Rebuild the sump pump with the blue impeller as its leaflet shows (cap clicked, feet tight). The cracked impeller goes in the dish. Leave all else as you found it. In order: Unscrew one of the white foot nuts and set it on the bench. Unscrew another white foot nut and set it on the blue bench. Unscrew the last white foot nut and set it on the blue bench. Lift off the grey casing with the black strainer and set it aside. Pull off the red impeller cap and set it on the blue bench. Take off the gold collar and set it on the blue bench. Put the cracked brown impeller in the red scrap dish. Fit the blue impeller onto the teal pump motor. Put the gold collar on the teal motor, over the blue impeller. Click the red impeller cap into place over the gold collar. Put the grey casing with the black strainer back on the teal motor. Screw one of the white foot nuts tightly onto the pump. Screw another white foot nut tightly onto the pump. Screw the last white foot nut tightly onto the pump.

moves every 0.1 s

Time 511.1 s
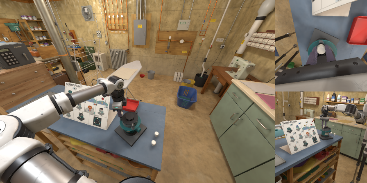C535 R473617350500600500493500600026e421553276

R500499501500445499500
R500499501500464500500e503491498
hold
hold
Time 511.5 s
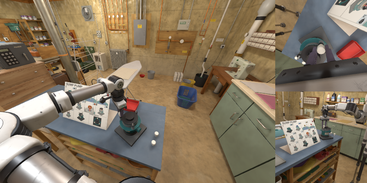C535 R472617350500600500444500583026e422550276

R501499501501500500500
hold
hold
R500499501500501500510
R500499501500501499509
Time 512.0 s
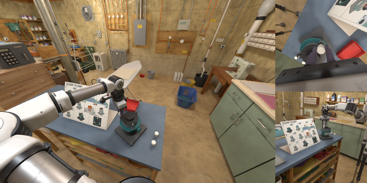C535 R472617350500600499443500582026e422550276

hold
R501500501
hold
R500500500500500500500
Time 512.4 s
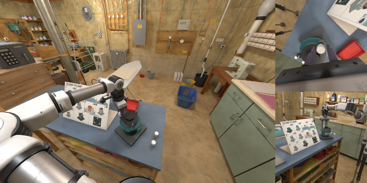C535 R473617350500600500444500583035e422550276

R499500500500504500500
R499500500500525500500
R500500500501547500500
R500500499501557500500
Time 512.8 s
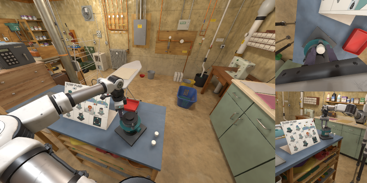C535 R473617350500600500486500599035e421553276

R500500499500559500500
R500500500500560501500
R500501500500560500500
R500500500500560500500
